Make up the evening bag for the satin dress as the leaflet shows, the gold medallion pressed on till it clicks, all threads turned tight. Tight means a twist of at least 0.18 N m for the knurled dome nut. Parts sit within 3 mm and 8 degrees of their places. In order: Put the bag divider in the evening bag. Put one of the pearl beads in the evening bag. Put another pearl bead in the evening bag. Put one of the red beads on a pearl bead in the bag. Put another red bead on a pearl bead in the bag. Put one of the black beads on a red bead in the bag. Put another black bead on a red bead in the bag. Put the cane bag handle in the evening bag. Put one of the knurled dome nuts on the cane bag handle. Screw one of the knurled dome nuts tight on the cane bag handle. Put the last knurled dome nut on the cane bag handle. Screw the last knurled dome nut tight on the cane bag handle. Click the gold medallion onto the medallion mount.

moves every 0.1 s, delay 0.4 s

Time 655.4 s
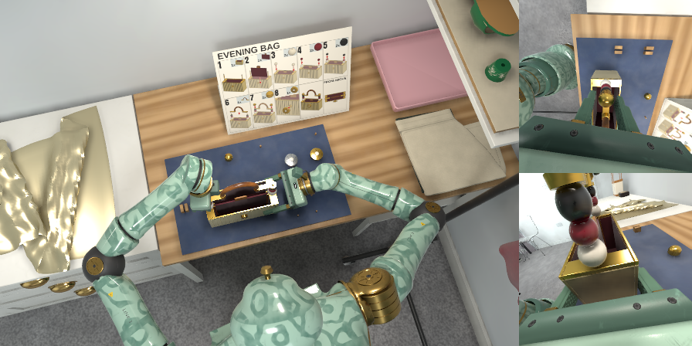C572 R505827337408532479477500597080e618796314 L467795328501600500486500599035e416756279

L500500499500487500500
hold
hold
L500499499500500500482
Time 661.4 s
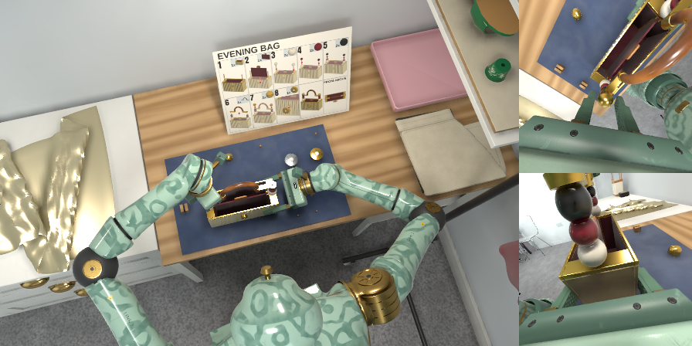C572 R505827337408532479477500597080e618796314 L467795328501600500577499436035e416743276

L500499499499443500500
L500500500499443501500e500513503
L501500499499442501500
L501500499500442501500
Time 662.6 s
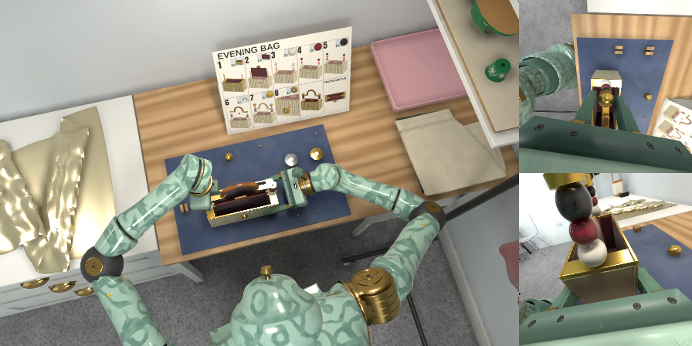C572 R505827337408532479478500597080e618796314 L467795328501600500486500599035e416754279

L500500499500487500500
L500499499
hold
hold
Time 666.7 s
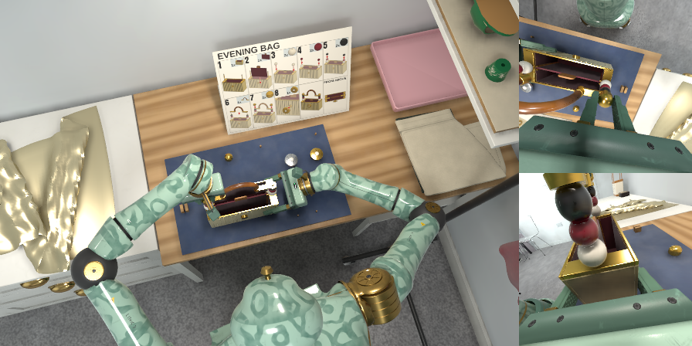C572 R505827336408532479477500597080e618796314 L467795327501600500401501486025e418736275

L500500500500500500510
hold
hold
L500499499
L500499499500496500500
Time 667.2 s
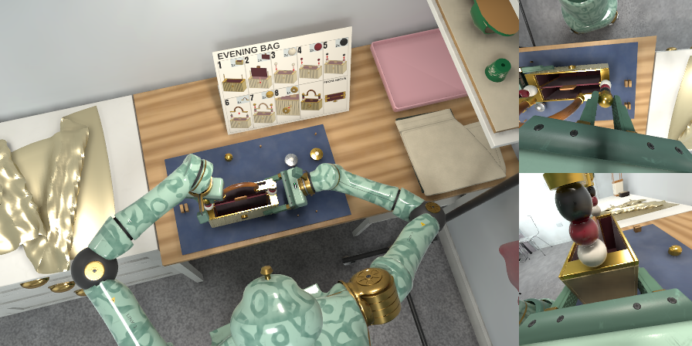C572 R505827336408532479477500597080e618797314 L467795328501600500400501507025e418735275

L500499499500477500500
L500499499500456500500e497506502
L500499499500444500500
L500499500500442501500
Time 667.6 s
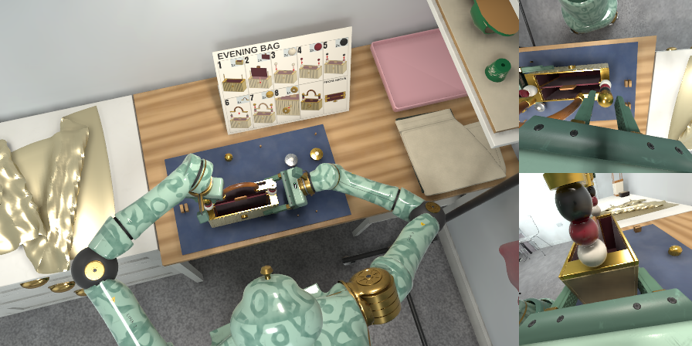C572 R505827336408532478477500597080e618796314 L467795328501600499400501507035e418735275

L500500499500443501500
L501500499500442500500
L500499499500442500500
L500499500499442500500
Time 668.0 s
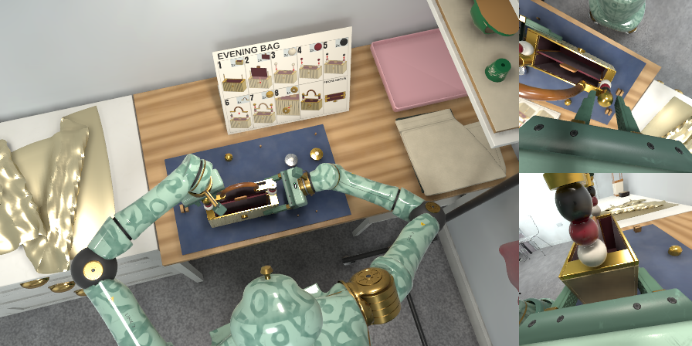C572 R505827336408532478477500597080e618797314 L467795328501600500416501446035e417737275

L500499500499442500500
L500500499500441500500
L500499499500442501500
L500499499500443501500e499510503
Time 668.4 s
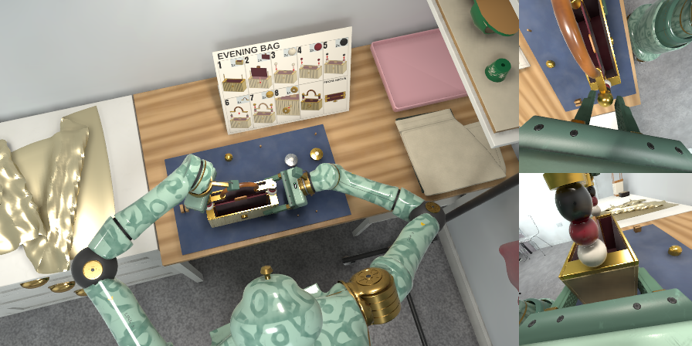C572 R505827336408532478477500597080e618797314 L467795328501600500482500402035e417739276

L501499499500443501500
L500500499500442500500
L500500499499442500500
L500500499499441500500
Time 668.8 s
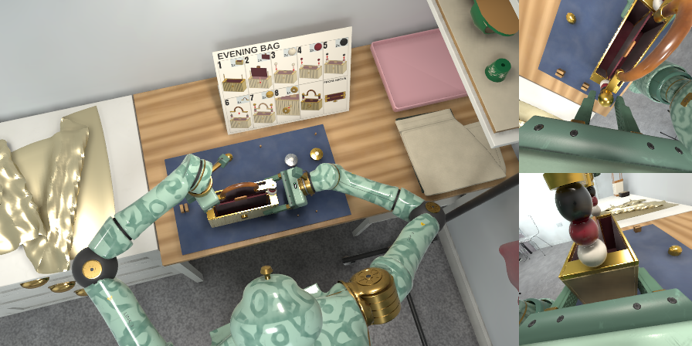C572 R505827336408532479477500597080e618797314 L467795328501600500562499421035e416741276

L500500500500442501500
L500499499500442501500
L501499499499443500500
L501499499499443500500
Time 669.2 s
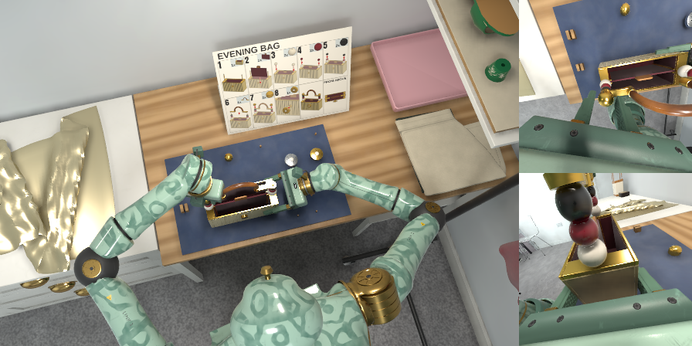C572 R505827336408532479477500597080e618796314 L467795328501600500600499493035e416745277

L500500500499442501500
L500499500500442501500
L500499499500442501500e500514503
L500499499500443500500
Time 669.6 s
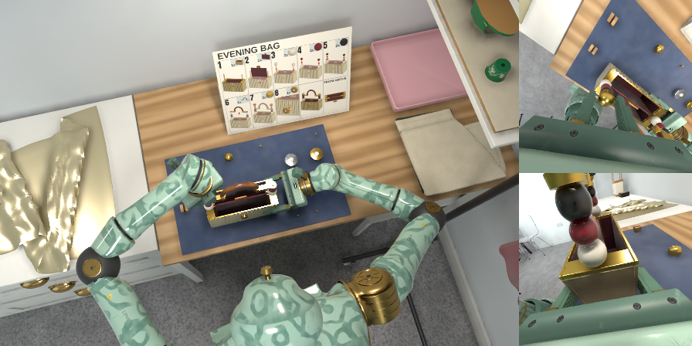C572 R505827336408532479477500597080e618796314 L467795328501600500572499569035e415748277

L500500499499442500500
L500500499499442500500
L501500499499443501500
L501500499499446501500
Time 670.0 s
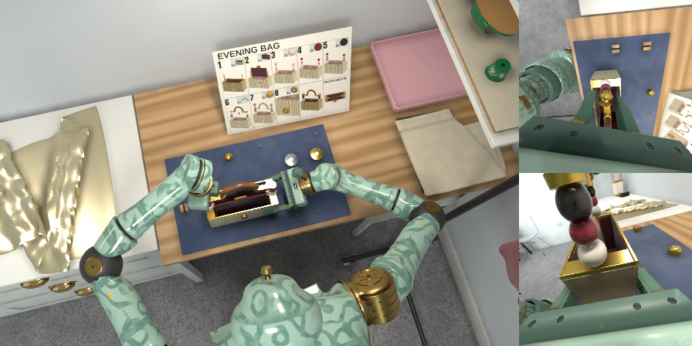C572 R505827336408532479477500597080e618796314 L467795328501600500496500600035e416752278

L500499500500466500500
L500499499500486500500
hold
hold
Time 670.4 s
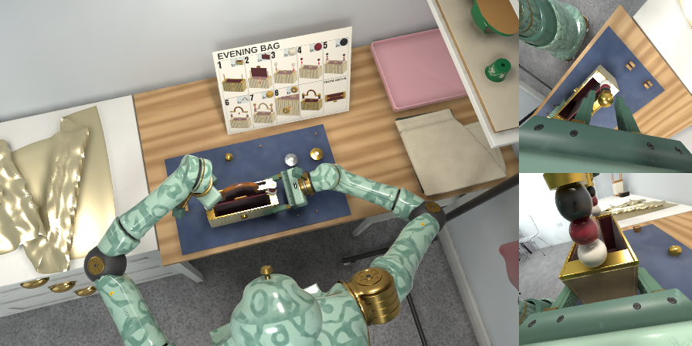C572 R505827336408532479477500597080e618797314 L467795328501600500418501558035e416759280

L500500500500501500482
hold
hold
hold
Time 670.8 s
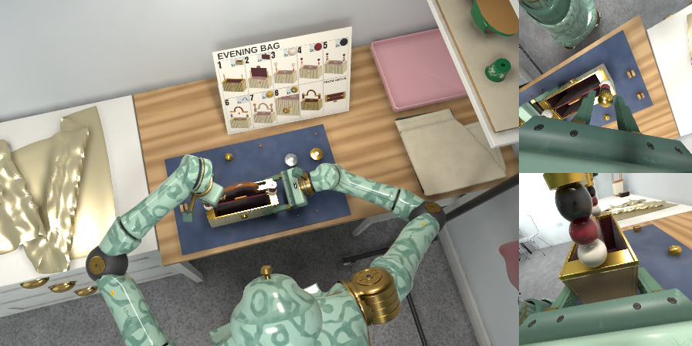C572 R505827336408532479477500597080e618797314 L467795328501600500412501547035e416759280

L500499499500504500500
L500500499501523500490
L500500499501544500500
L500500499500555500500
L500500499500557500500
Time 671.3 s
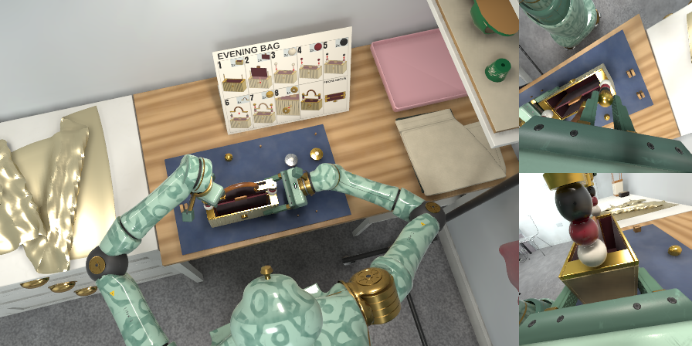C572 R505827336408532479477500597080e618797314 L467795328501600500412501548025e417759280

L500500499501558500500
L500500499501558499500
L500500499500558500500
L500500499501557500500e501491499
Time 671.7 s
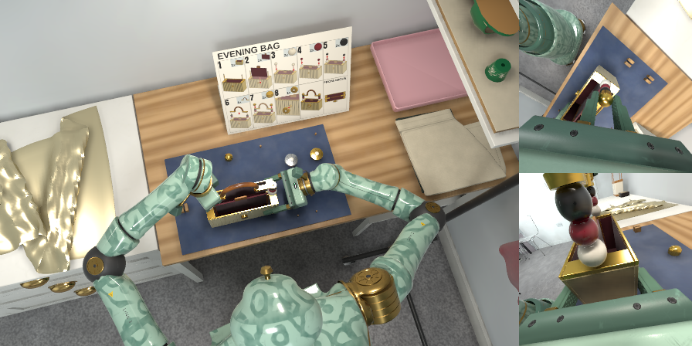C572 R505827336408532479477500597080e618797314 L467795328501600500457501590025e416754279

L500500499501558500500
L500500499501558499500
L500500500501559499500
L500500499501558499500
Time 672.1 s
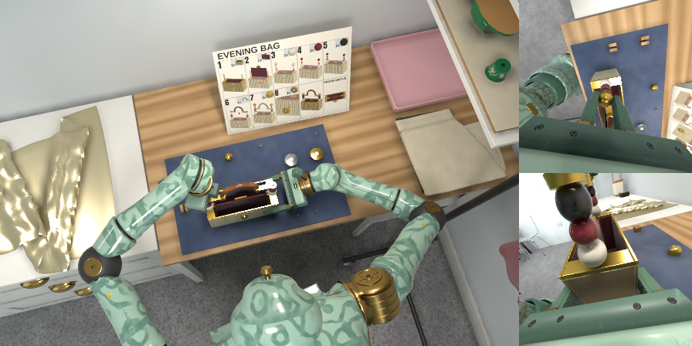C572 R505827336408532479477500597080e618797314 L467795328501600500528500596025e416750278

L500500499501557500500
L500500499501558500500
L500500499500558499500
L500500499500558499500e500497499
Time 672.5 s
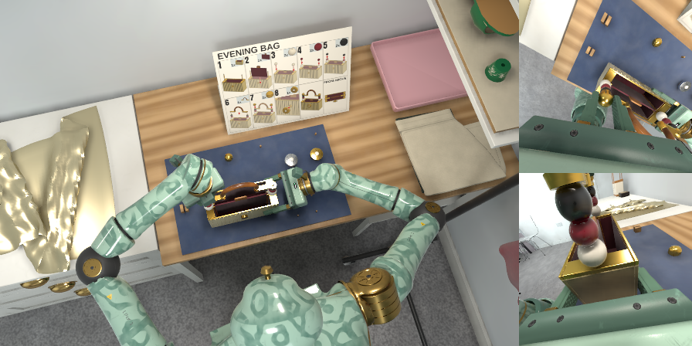C572 R505827336408532479477500597080e618796314 L467795328501600500594499533025e416745277

L500500499500558499500
L500500499500558499500
L500500499500558500500
L499500499501558500500
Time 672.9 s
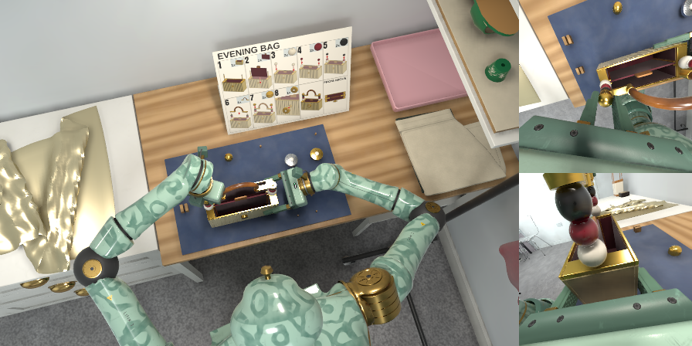C572 R505827336408532479477500597080e618796314 L467795328501600500592500462025e416743276

L499500499501557499500
L499500499501558499500
L500500499500558500500
L500500500501557500500
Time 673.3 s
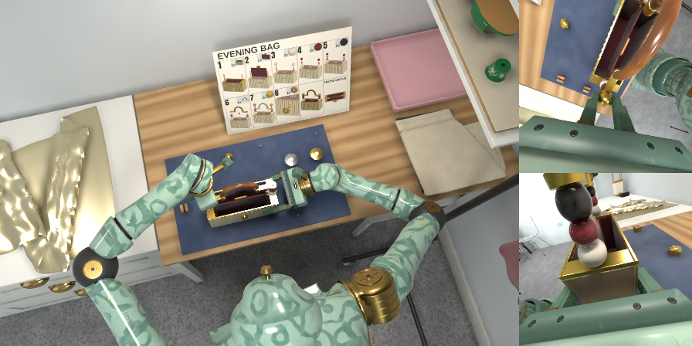C572 R505827336408532479477500597080e618797314 L467795328501600500533499406025e417740276

L499500500501557500500
L500500500501558500500
L500500500501558500500
L500500500501555500500
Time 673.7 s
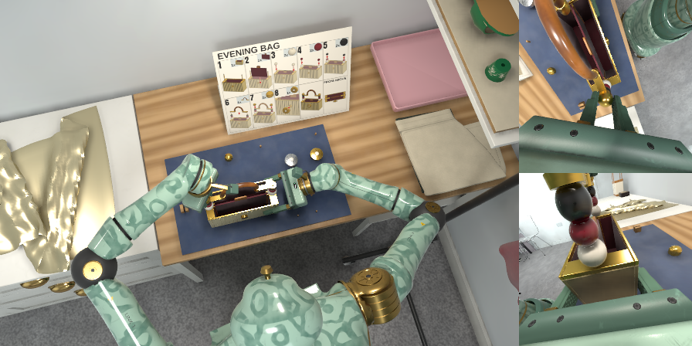C572 R505827336408532479477500597080e618797314 L467795328501600500452500412025e417738275

L500500500500535500500
L500500499500514500500
hold
hold
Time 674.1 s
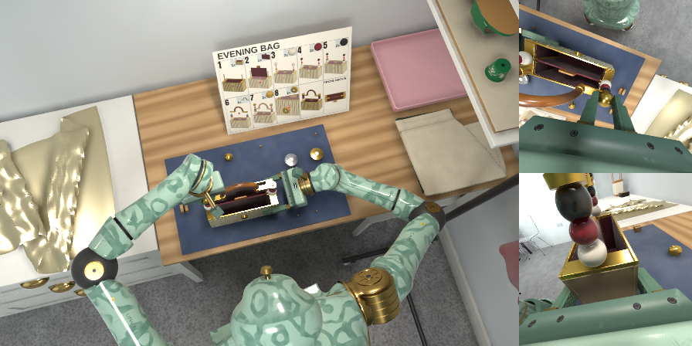C572 R505827336408532479477500597080e618797314 L467795328501600500403500476025e418736275

L500500500500499500510
hold
hold
L500499499
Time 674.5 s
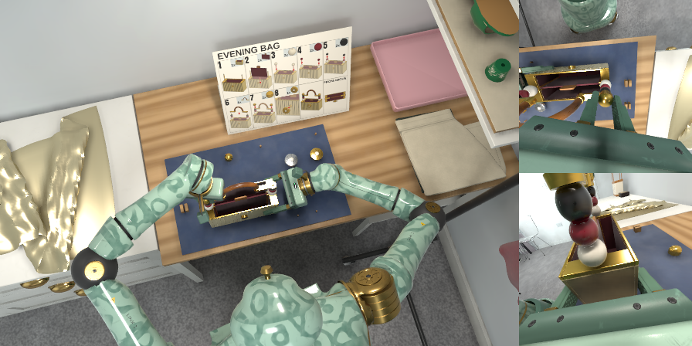C572 R505827336408532479477500597080e618797314 L467795328500600500400500507025e418735275

L500499499500497500500
L500499499500478500500
L500499499500458500500
L500499499500447500500
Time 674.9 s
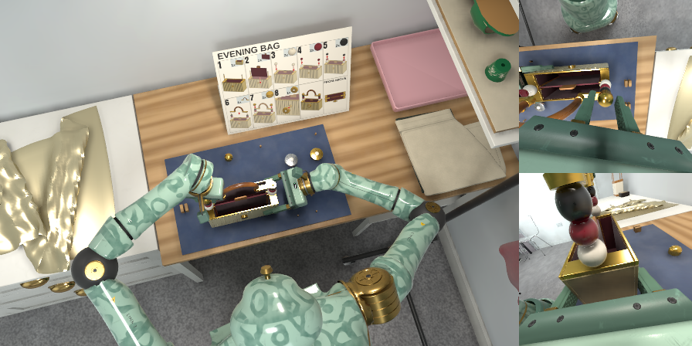C572 R505827336408532479477500597080e618797314 L467795328500600500400500507035e418735275

L500499499500446500500
Re499500500 L500500500500445500500e498508502
L500500500500446500500
L500500499500446500500
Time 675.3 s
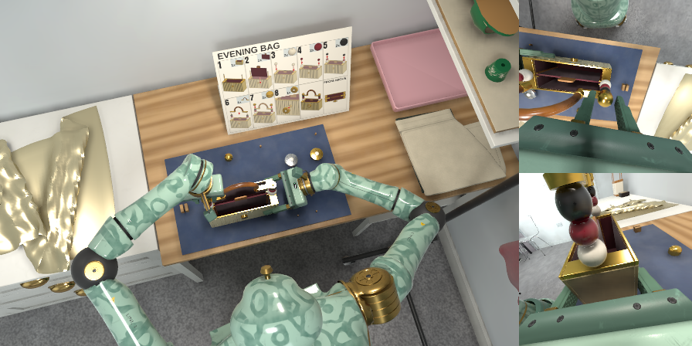C572 R505827336408532479477500597080e618797314 L467795328501600500405500468035e418736275

L500499499499446500500
L500499499499445501500
L501499499500446501500
L501499499500445500500
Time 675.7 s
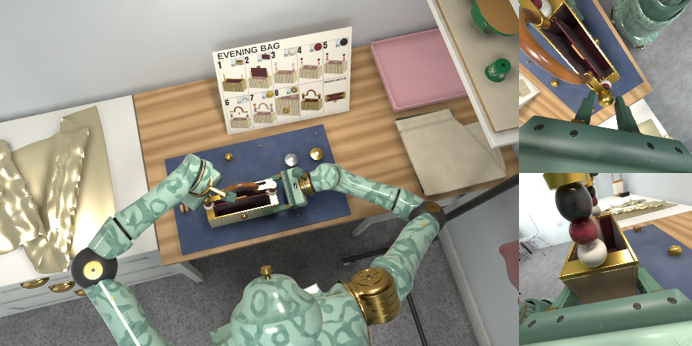C572 R505827336408532479477500597080e618796314 L467795328501600500448500415035e417738275

L500499499500445500500
L500499500500445500500
L500500499500446501500
L500500499499446501500e498511502
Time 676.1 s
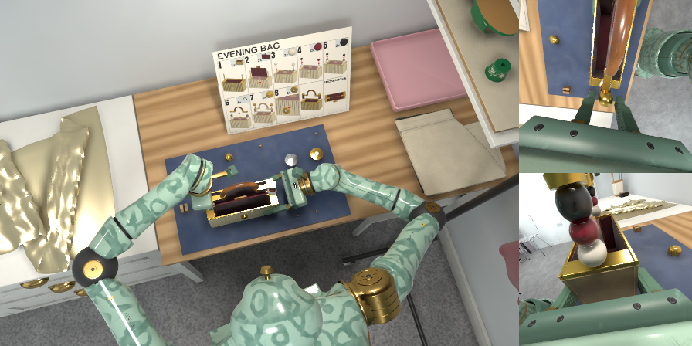C572 R505827337408532479477500597080e618796314 L467795328500600500524500403035e417740276

L500499499499446500500
L500499500500445500500
L500499500500445501500
L501500499499445501500
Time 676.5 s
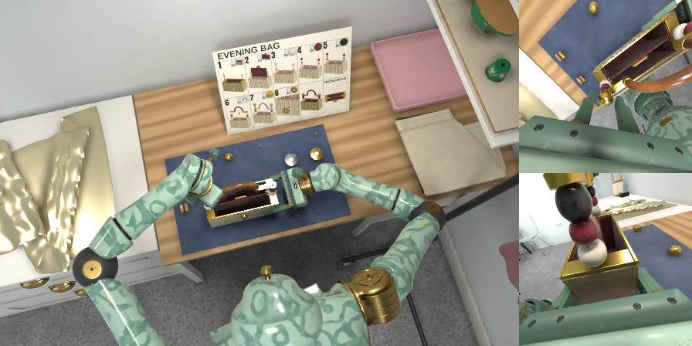C572 R505827337408532479477500597080e618796314 L467795328501600500586499449035e416742276

L501500499499445500500
L500499499500445500500
L500499499500445501500
L500499499500446501500
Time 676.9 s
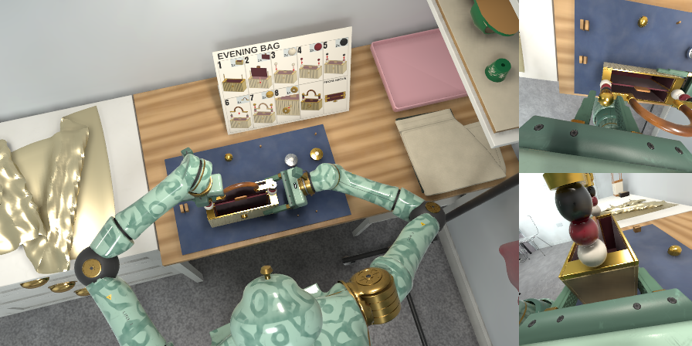C572 R505827337408532479477500597080e618796314 L467795328501600500594499534035e416747277

L500500499499449500500
L500500499499468500500
L500500499500488500500
hold
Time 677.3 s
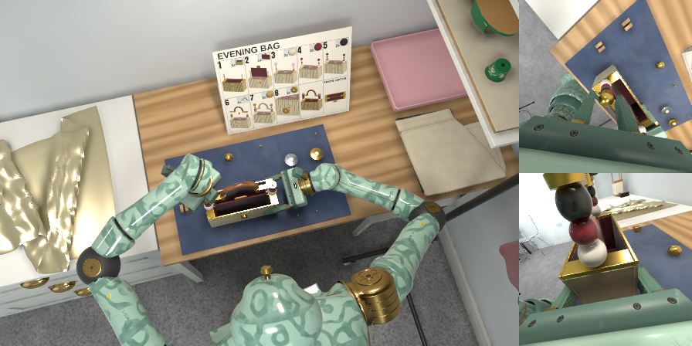C572 R505827337408532479478500597080e618796314 L467795328501600500541500591035e416750278

L500499499500500500500
hold
L501499500500500500465
hold
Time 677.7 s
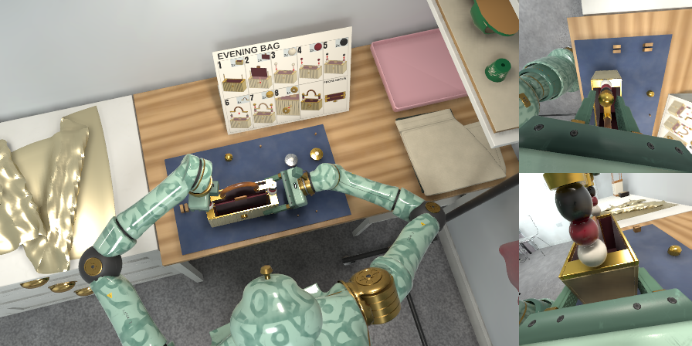C572 R505827337408532479478500597080e618796314 L467795328501600500504500600035e415752278

hold
hold
L500500499500512500500
L500500499500533500500
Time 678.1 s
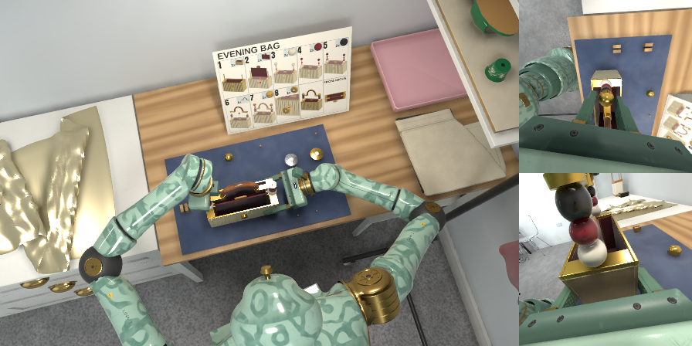C572 R505827337408532479477499597080e618796314 L467795328501600500504500600025e416752278

L500500499501549500500
L500500499501555500500
L500500499501555500500e499495498
L500500499501555499500
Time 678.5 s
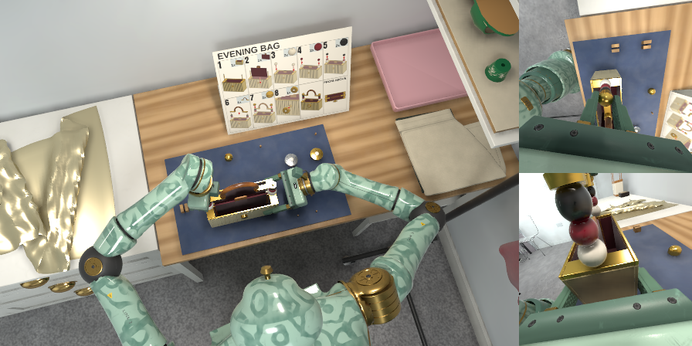C572 R505827337408532479477500597080e618796314 L467795328501600500516500599025e416751278

L500500499501555499500
L500500499501555499500
L500500499501555499500
L500500499500555499500
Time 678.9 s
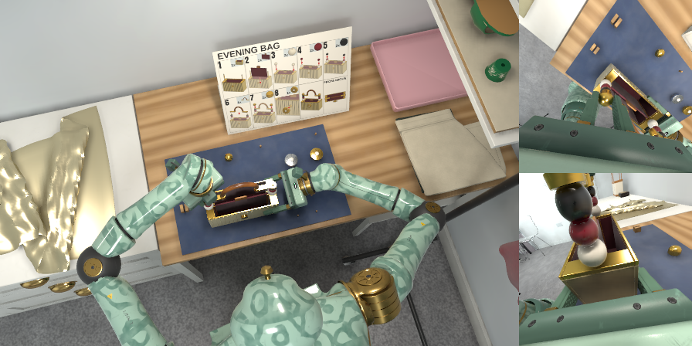C572 R505827336408532479477500597080e618797314 L467795328500600500581500559025e416748278

L500500499500554500500
L500500499501554500500
L500500499501552499500
L500500499500548499500
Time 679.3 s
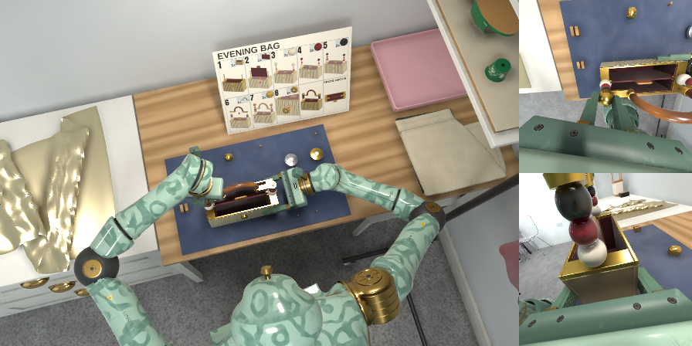C572 R505827336408532479477500597080e618797314 L467795328501600500599499484025e416744277

L500500499500542500500
L501500499500536500500
L501499499500530500500
L500499499500524500500
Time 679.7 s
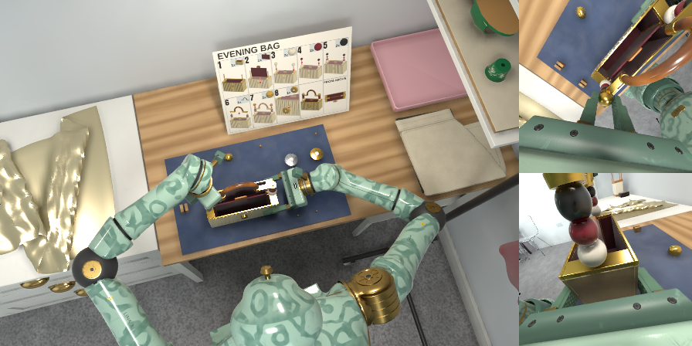C572 R505827336408532479477500597080e618797314 L467795328501600500561499421025e416741276

L500499499500517500500
L500499499500509500500
hold
hold
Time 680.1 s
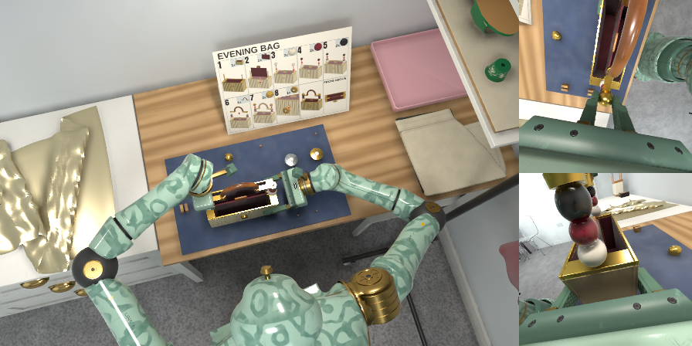C572 R505827336408532479477499597080e618797314 L467795328500600500517500402025e417739276

L500499499500501499515
hold
L500500499500500500500
hold
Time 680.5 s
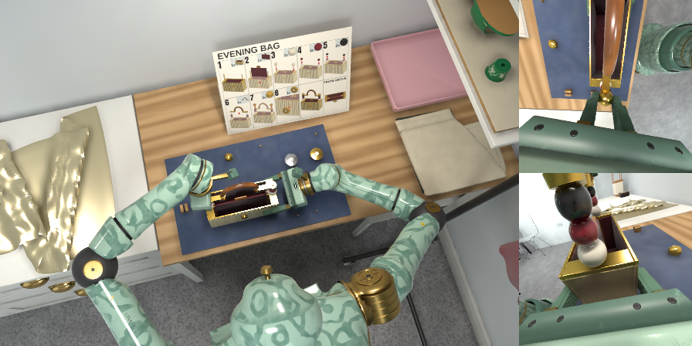C572 R505827336408532479477500597080e618797314 L467795328500600500506500400025e417739276

hold
L500499500
hold
hold
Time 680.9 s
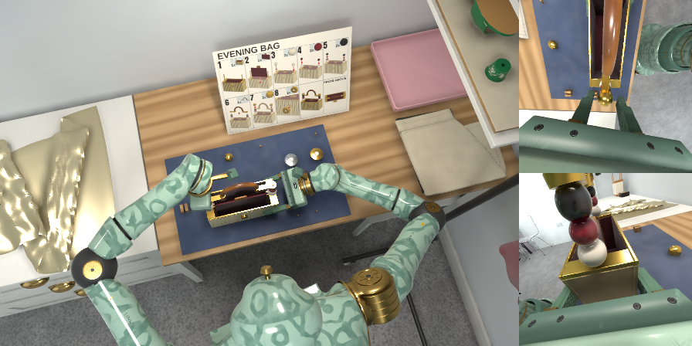C572 R505827336408532479477500597080e618797314 L467795328501600500506499400040e417739276

hold
R500499499500500500524
hold
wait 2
R504499501
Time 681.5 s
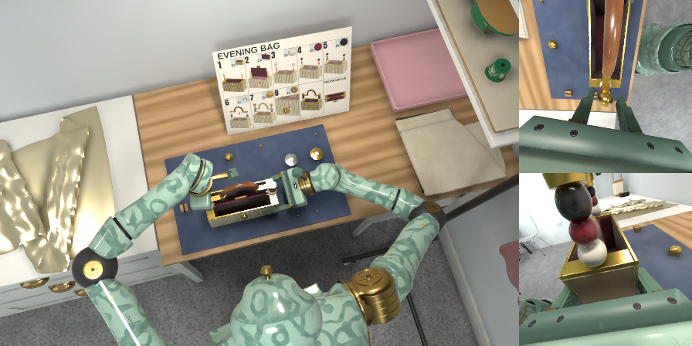C572 R505827336408532479477500597081e618797314 L467795328501600499506499400040e417739276

R511496502
R521492505
R530488507
R535480508
R534471507
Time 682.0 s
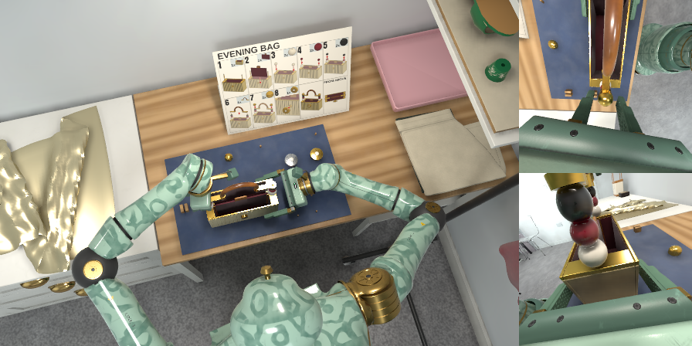C572 R505827337408532479477500597104e618796314 L467795328501600499506499400040e417739276

R529465506
R522463505
R515467504
R510476502
